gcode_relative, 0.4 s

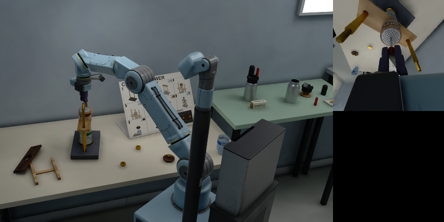R 688 24 273, 0 -1 -100, 100 1 0, 12. Base. Camera -628 1089 1159, 54 -69 -49, -76 -64 6

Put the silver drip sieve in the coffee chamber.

G91 G1 X0.3 Y-0.2 Z-9.5 A0.0 B0.0 C0.0 S0.0
